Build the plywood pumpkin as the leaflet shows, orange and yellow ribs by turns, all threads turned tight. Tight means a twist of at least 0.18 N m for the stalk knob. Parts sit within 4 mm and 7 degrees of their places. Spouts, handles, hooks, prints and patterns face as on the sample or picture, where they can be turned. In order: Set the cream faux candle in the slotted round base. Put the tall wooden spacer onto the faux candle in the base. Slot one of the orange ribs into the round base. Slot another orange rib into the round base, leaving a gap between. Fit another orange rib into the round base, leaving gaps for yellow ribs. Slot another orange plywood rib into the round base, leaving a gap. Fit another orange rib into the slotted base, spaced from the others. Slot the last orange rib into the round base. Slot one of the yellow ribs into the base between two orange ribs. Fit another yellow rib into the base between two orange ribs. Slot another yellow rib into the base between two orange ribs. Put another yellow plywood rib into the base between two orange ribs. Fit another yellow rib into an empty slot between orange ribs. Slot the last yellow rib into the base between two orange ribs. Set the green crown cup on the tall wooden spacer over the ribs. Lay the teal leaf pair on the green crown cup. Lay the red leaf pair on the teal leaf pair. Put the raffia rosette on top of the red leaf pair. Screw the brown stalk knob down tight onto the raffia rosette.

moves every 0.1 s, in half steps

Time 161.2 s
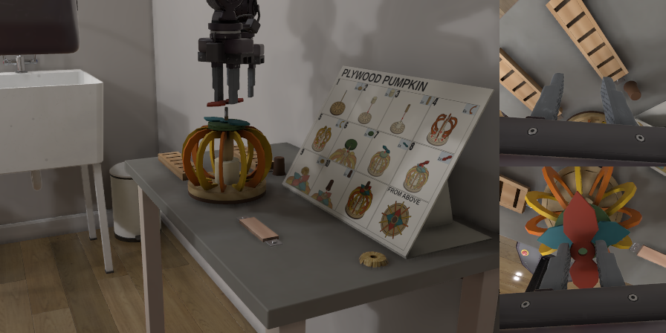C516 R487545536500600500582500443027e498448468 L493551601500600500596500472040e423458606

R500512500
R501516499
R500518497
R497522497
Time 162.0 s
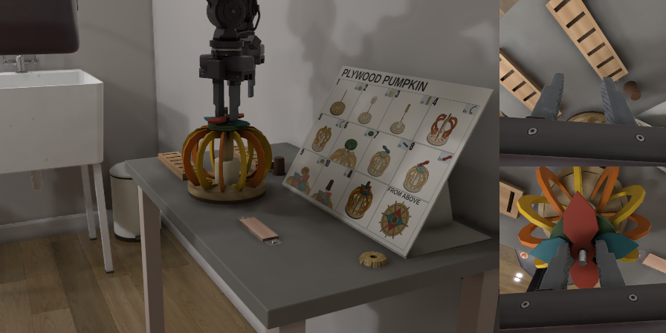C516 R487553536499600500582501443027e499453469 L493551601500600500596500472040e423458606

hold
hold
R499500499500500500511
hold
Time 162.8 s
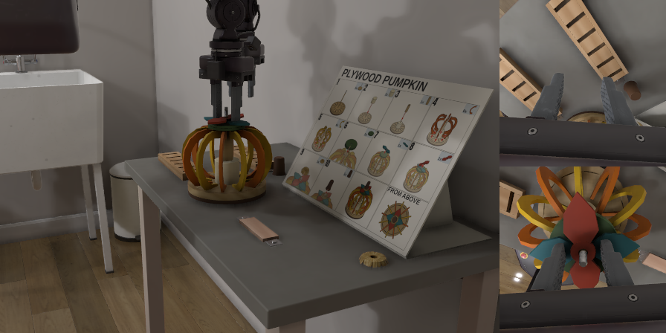C516 R487553536499600500582501443038e499453469 L493551601500600500596500472040e423459606

R498470496
R501454493
R508442485500498500516
R523458465
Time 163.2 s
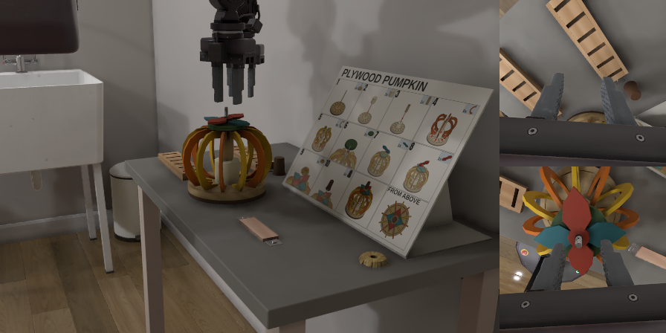C516 R488544535500600501582501443038e498448466 L493551601500600500596500472040e423458606

R540492439500498500500e512488444
R554518417500496500500e515500428
R566528404500494500500e515508417
R567532399e510510416
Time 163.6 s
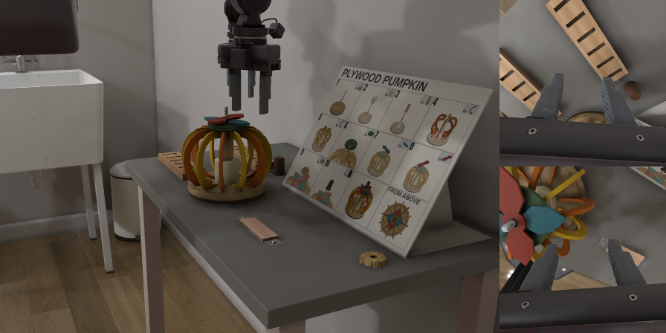C516 R502547516499600501584501446054e501447450 L493551601500600500596500472040e423459606

R569532398500496500500
R567532399500494500500
R569532401500494500500
R569532401499496499500
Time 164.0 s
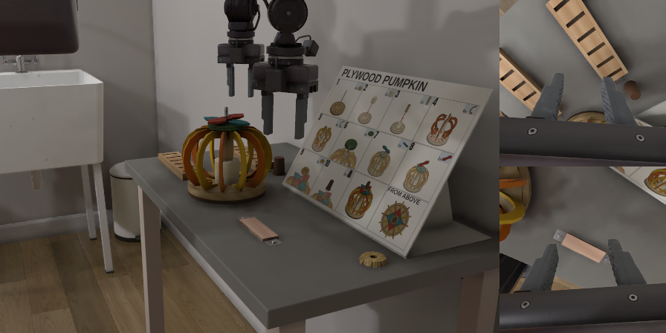C516 R515554497499600501586501449054e502450432 L493551601500600500596500472040e423459606

R569532401499496499500e493532432
R569532401500494500500e492546434
R567532399500494500500e489540445
R569532401500496497500e489534458
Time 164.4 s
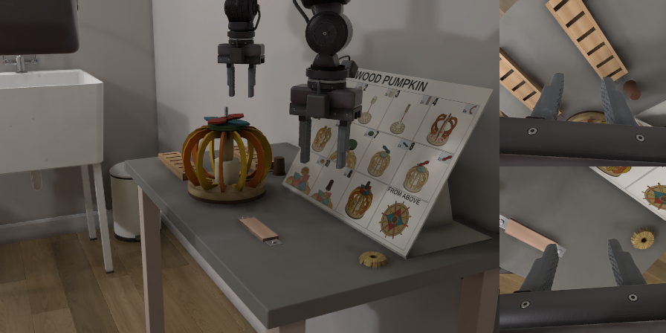C516 R533562473499600500588501452054e499458417 L494551601500600500596500472040e423458606

R568532402500496497500e489530467
R565536405499496499500e494530479
R562540411499494499500e499532492
R545558433e506540502
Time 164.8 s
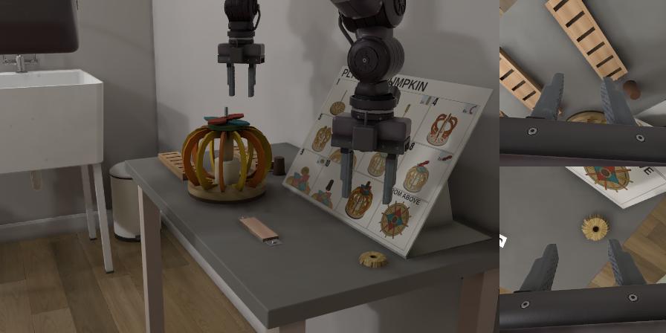C516 R547571453500600500590500455054e497465410 L494551601500600500596500472040e423458606

R525578463
R508572488
R500550500
R496526502
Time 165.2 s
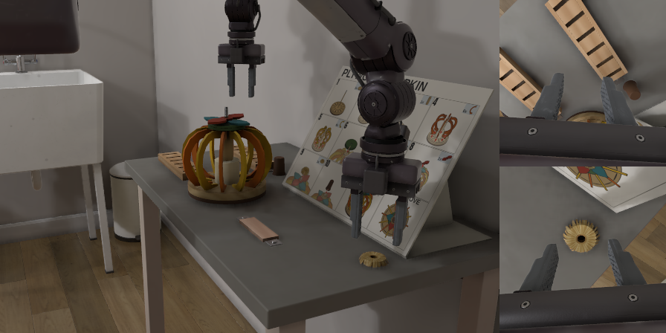C516 R549585450500600500590500456054e499473413 L494551601500600500596500472040e423458606

hold
hold
hold
hold
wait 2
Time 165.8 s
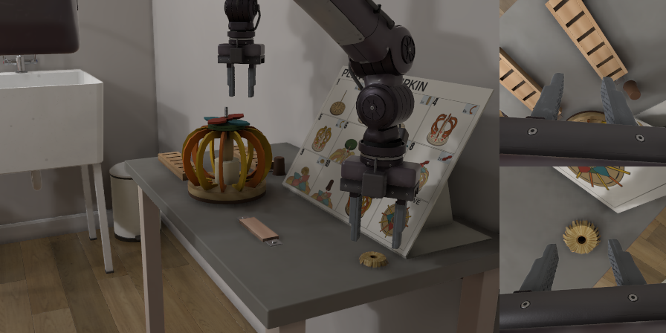C516 R549586449500600500590500456054e499473414 L494551601500600500596500472040e423458606

R497496503
R496496504
hold
hold
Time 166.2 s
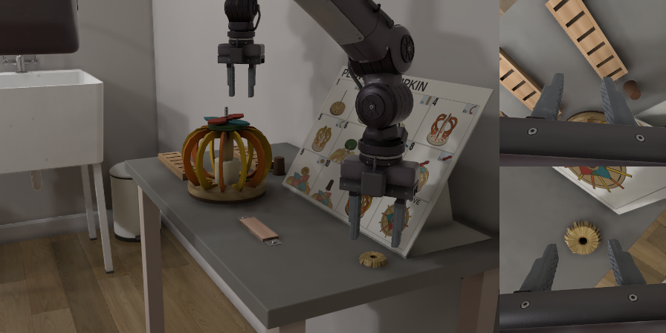C516 R549586450500600500590500456054e499473414 L494551601500600500596500472040e423458606

R499514499
R497528497
R496534499
R497530500500500500478
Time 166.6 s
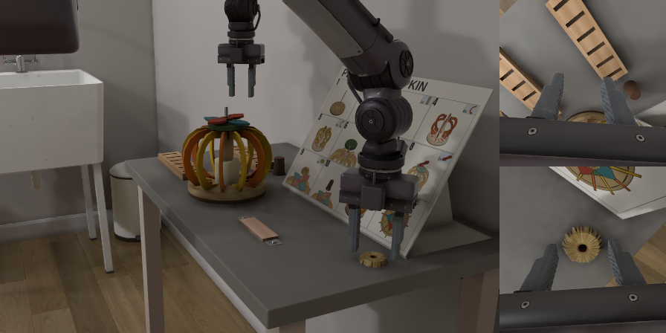C516 R549592450500600500590500456054e499476416 L494551601500600500596500472040e423458606

R497518500
hold
hold
hold
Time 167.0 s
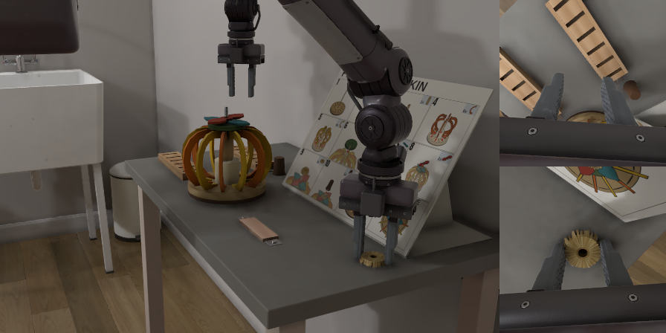C516 R549593450500600500590500456037e500477417 L493551601500600500596500472040e423458606

hold
R497494500
R497480500500500500493
R496462502
R487440515
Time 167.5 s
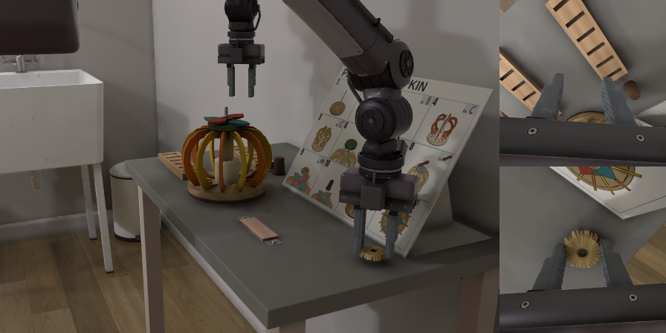C516 R549589450500600500590500456037e499475415 L494551601500600500596500472040e423458606

R474426533
R453432562500498500504
R435446586e505476515
R428452599e513480530
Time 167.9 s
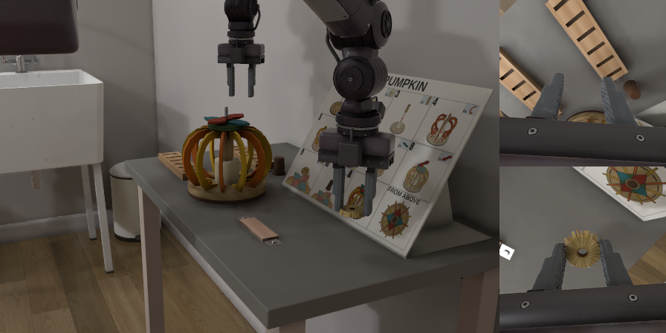C516 R540575463500600500590500456036e498469413 L493551601500600500596500472040e423459606

R427452601e515482534
R425450600e517482547
R425450600
R425452600
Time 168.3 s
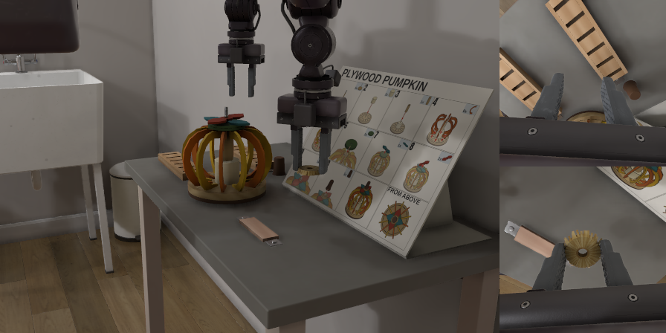C516 R526566482500600500590500456037e501464421 L494551601500600500596500472040e423458606

R425454600
R428452599e512468586
R427452598500498500500e506456596
R427450598e498452599
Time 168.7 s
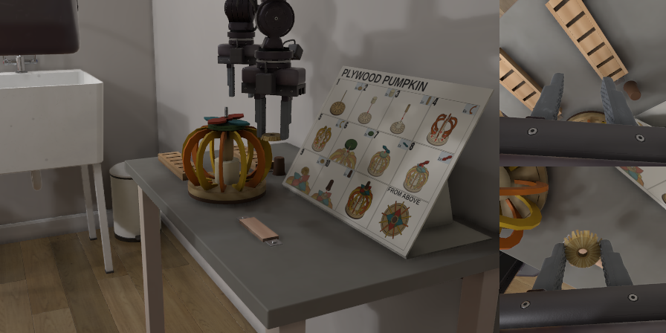C516 R508555507500600500590500457037e504458438 L493551601500600500596500472040e423459606

R425450597e489454603
R428452597e481454600
R431454594e475466598
R444464576
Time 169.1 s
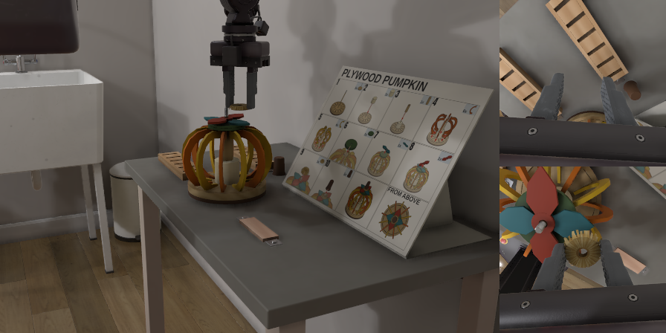C516 R495545526500600500590499457037e500448460 L493551601500600500596500472040e423458606

R458476554
R478498528
R492516509
R499516499
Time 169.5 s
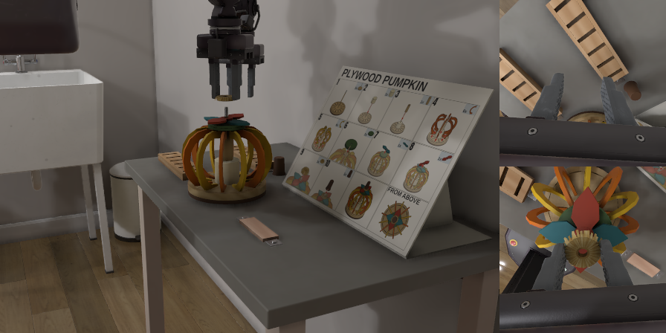C516 R487543537500600500590500457037e498448468 L493551601500600500596500472040e423458606

hold
hold
hold
hold
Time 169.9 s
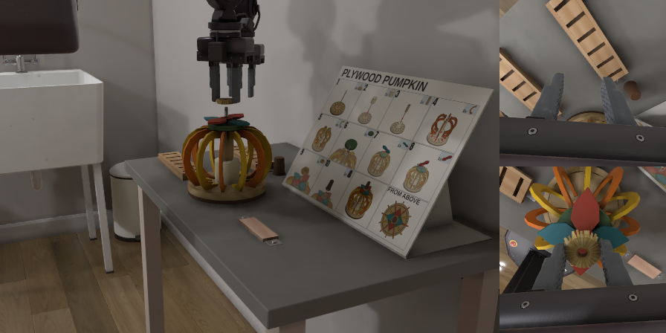C516 R487544537500600500590500457037e498449468 L493551601500600500596500472040e423458606

hold
hold
R500500494
R500500494
hold
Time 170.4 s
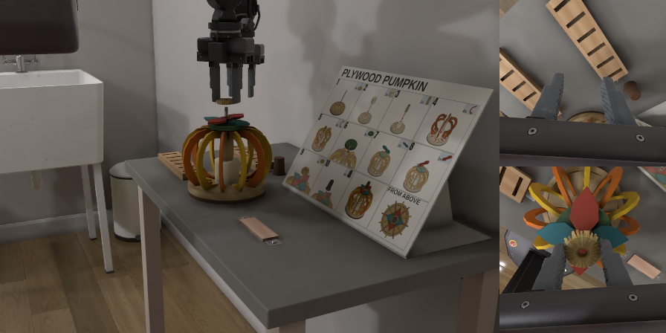C516 R487544536500600500590500457037e498449467 L493551601500600500596500472040e423458606

hold
R500504497
R500510497
R499514499
R499516499
